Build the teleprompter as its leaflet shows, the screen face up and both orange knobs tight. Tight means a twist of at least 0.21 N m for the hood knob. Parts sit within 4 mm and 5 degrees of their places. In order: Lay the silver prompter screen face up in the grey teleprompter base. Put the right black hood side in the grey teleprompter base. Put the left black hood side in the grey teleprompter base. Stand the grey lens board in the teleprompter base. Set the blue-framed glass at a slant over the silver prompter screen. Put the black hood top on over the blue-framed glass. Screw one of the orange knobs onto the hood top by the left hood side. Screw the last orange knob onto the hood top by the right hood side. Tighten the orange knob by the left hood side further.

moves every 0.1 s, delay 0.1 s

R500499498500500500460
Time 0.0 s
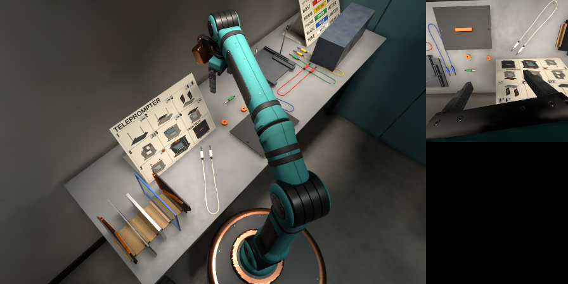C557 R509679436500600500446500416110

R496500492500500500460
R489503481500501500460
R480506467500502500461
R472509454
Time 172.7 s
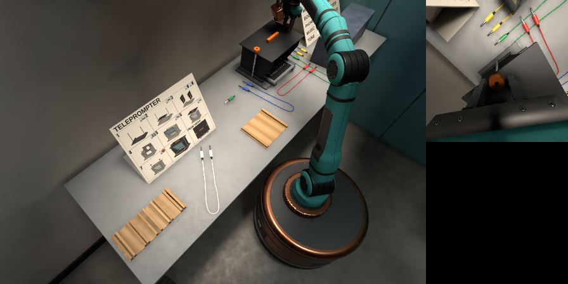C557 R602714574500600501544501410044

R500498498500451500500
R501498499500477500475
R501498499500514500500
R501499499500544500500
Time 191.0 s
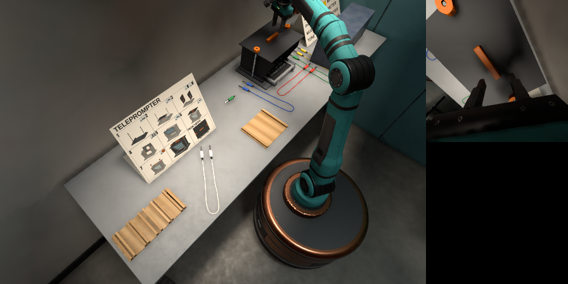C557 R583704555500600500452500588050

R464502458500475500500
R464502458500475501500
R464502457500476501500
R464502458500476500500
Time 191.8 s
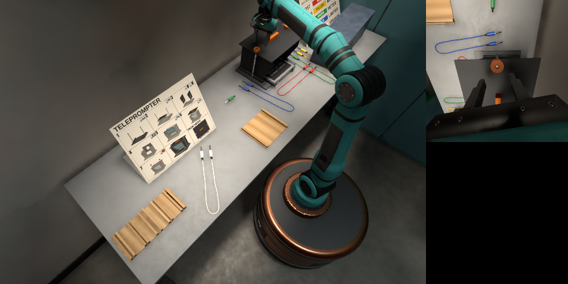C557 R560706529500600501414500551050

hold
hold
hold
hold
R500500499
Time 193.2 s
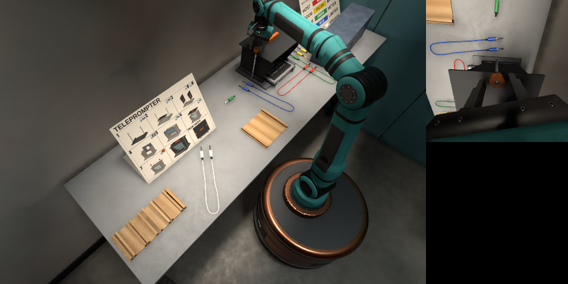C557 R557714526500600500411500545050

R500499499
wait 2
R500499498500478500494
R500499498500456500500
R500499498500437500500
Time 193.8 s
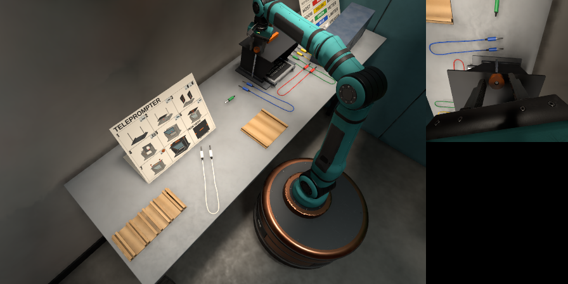C557 R557714526500600500409499542044

R501498499500432500500
R501498499500432500500
R501498499501432500500
R500499499501432500500
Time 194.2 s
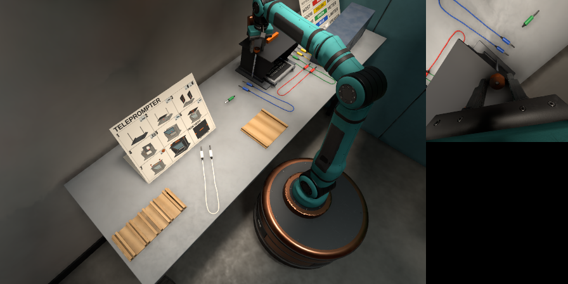C557 R557714526500600500405500470044

R500499498500431500500
R500499499500431500500
R500498499500431500500
R501498499500432500500
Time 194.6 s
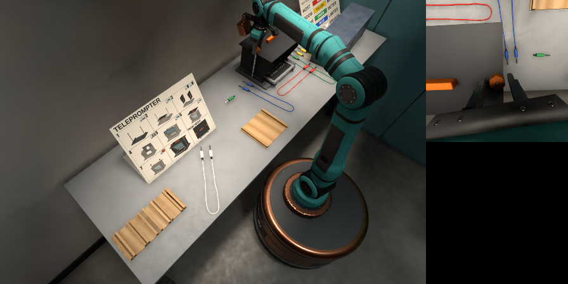C557 R557714526500600500454500411044

R501498498500432500500
R501499498500432500500
R500499499500431500500
R500499499500431500500
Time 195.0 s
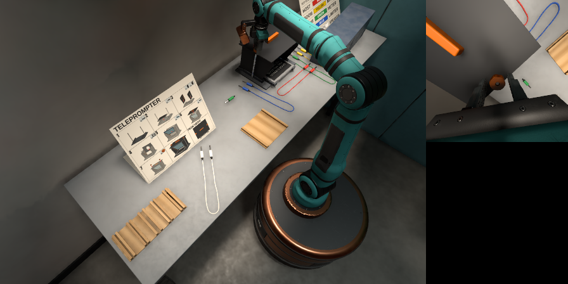C557 R557714526500600500530500405044

R500498499500431500500
R500498499500432500500
R500498499500436500500
R500499499500454500500
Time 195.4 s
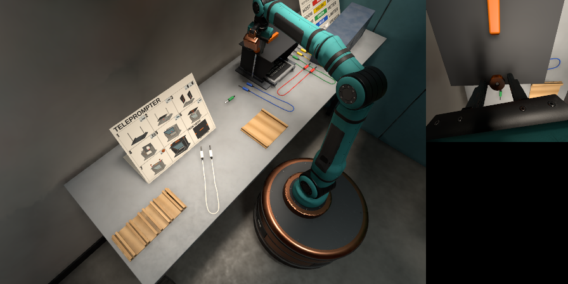C557 R557714526500600500589500455044

R500499498500475500500
hold
hold
hold
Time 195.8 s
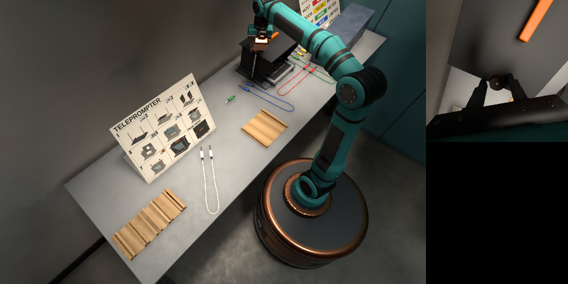C557 R557714526499600500600501494044

R501499499500500500475
hold
hold
hold
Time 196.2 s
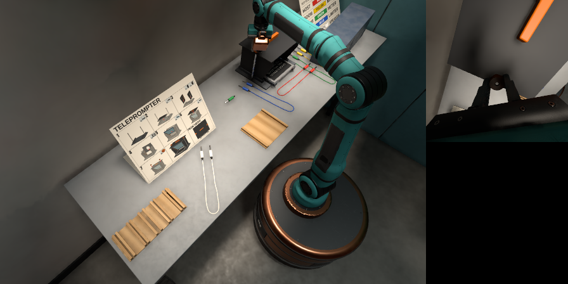C557 R557714526499600500600501494029

R501499499501504500500
R501499499501523500500
R501499499500546500500
R501499499500564500500
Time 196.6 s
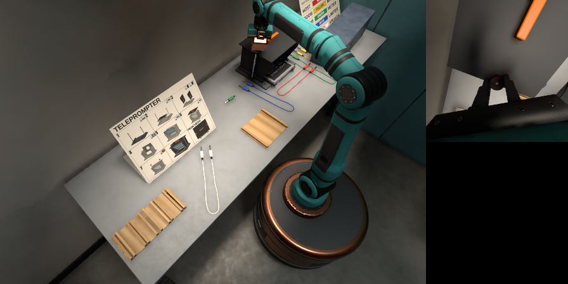C557 R557714526499600500598500482029

R501499499500571500500
R500499499500573500500
R500499499500573500500
R500499499500573500500
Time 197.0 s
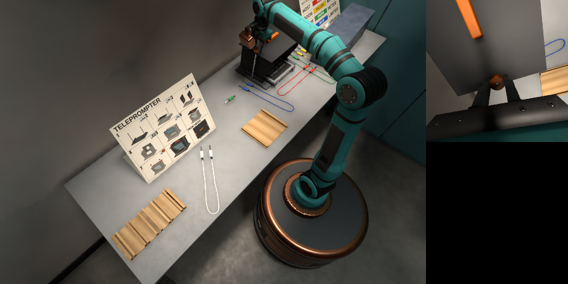C557 R557714526500600500556500417029

R500499499500573500500
R500499500500574500500
R500499500500574500500
R500499500500574500500
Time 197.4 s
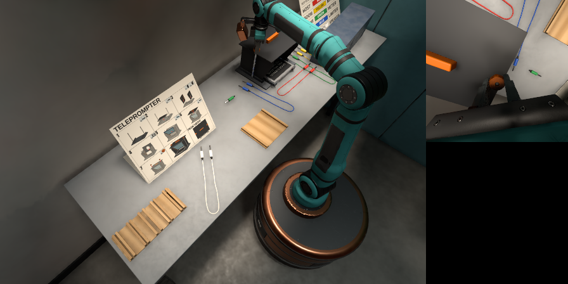C557 R557714526500600500476500403029

R500499500500573500500
R500499500500573500500
R500499500500573501500
R500499500500574500500
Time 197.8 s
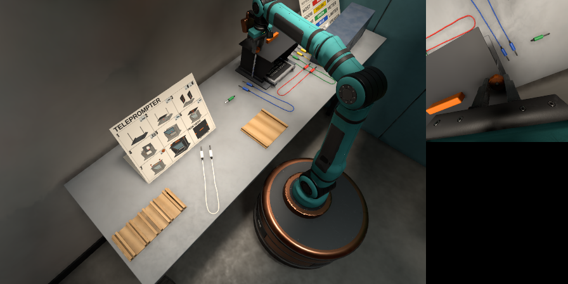C557 R557714526500600500412500452029

R500499501500574500500
R501499501501574500500
R501499501501573500500
R501499501501573500500
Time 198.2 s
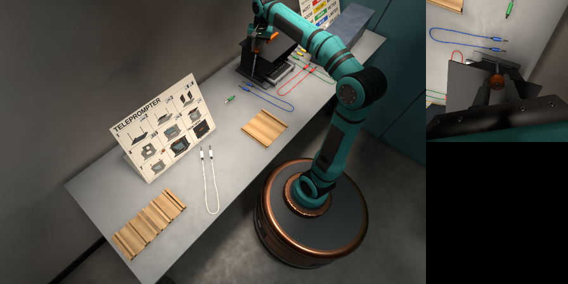C557 R556714526500600500406500533029

R501499501501572500500
R501499500501564500500
R501499500501555500500
R501499500500547500500
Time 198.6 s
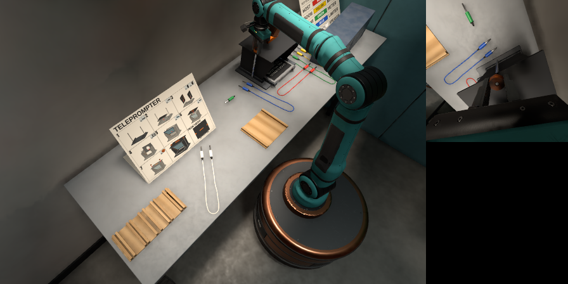C557 R556714526500600500456500590029

R502499500500544500500
R502499500500544500500
R502498500500544500500
R502498500500544500500
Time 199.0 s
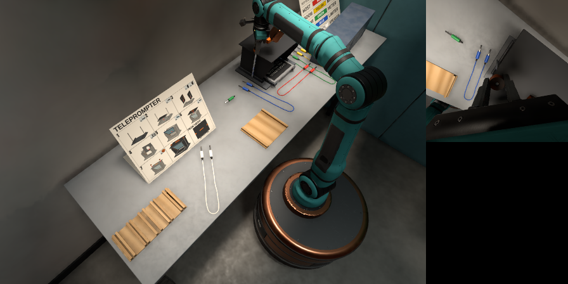C557 R556714526500600500504500600029

R501498500500543500500
R500498500500537500500
R500499500500528500500
R500499500500517500500
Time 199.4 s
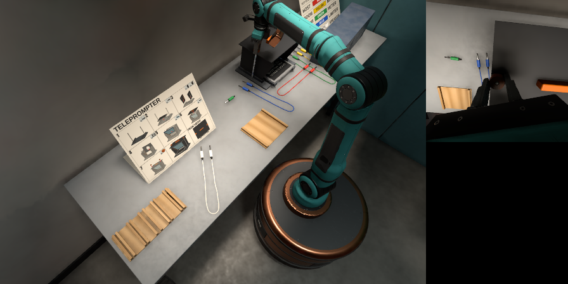C557 R557714526500600500546500589032

hold
hold
hold
hold
R501499500501501500539
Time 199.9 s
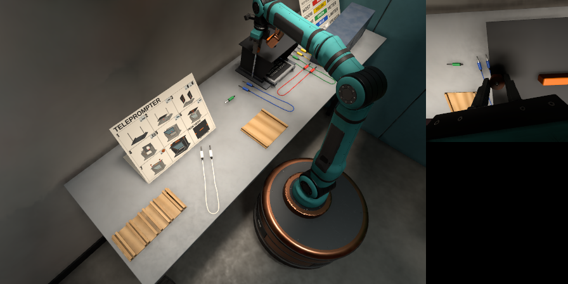C557 R557714526500600500555500583031

hold
hold
hold
hold
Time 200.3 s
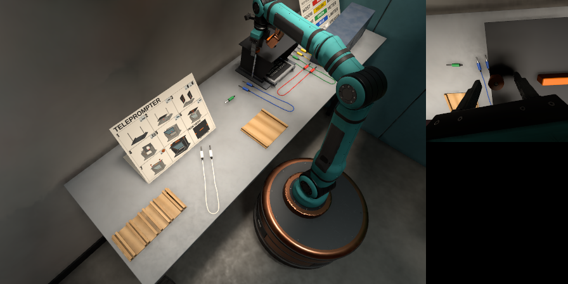C557 R557715526500600500556500583070

hold
R500495499
R500490498
R500479498
R500466498
R501456499
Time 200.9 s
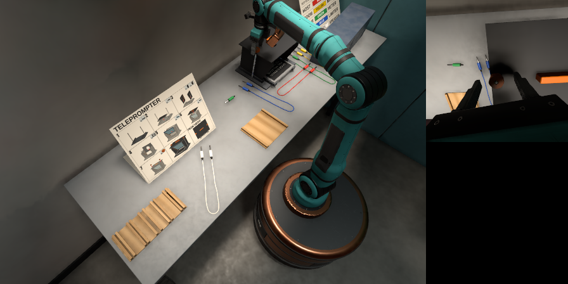C557 R557712526500600500556500583070

R501450499
R501455499
R500464498
R500477498
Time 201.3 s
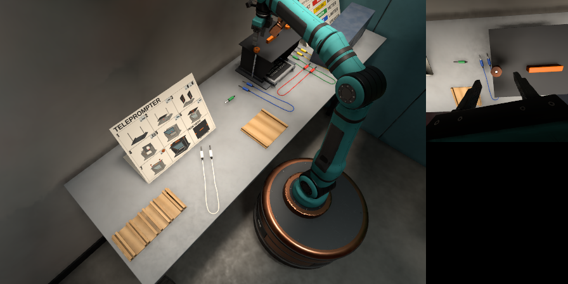C557 R557697526500600500556500583070

R500488498
hold
hold
hold
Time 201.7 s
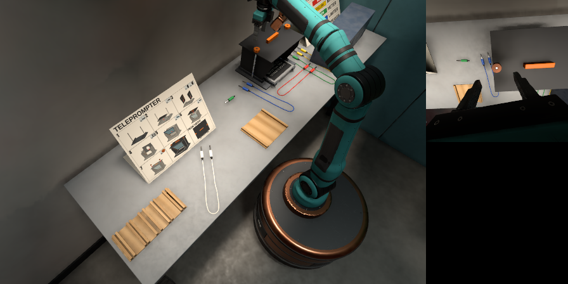C557 R557692526500600500556500583070

hold
hold
hold
hold
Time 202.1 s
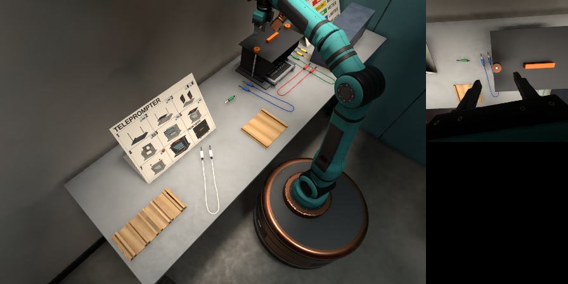C557 R557692526500600500556500583070

hold
hold
hold
hold
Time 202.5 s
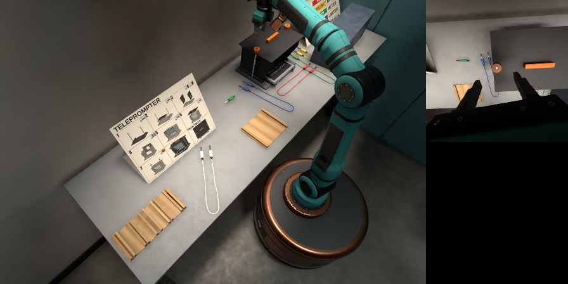C557 R557692526500600500556500583070

done
